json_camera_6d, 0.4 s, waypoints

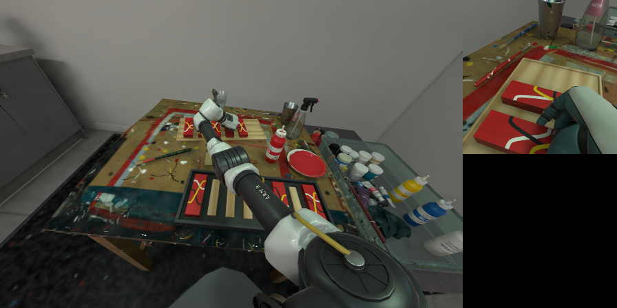R -14 -158 855, -16 23 96, 99 -2 17, 25, tips 15 19 124, 15 73 125, 6 44 70, -10 40 62, -21 40 56. Base. Head -39 37. Camera 510, 10 -71 -69
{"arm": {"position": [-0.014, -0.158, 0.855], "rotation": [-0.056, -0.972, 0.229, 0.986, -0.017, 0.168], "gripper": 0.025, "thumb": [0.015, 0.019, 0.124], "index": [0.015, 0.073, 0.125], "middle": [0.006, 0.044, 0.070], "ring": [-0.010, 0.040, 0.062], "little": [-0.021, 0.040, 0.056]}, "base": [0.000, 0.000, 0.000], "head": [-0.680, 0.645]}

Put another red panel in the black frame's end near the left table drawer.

{"arm": {"position": [-0.014, -0.164, 0.848], "rotation": [-0.056, -0.972, 0.229, 0.986, -0.017, 0.168], "gripper": 0.009, "thumb": [0.016, 0.037, 0.121], "index": [0.017, 0.054, 0.121], "middle": [0.006, 0.044, 0.065], "ring": [-0.010, 0.041, 0.058], "little": [-0.021, 0.041, 0.053]}, "base": [0.000, 0.000, 0.001], "head": [-0.679, 0.645]}
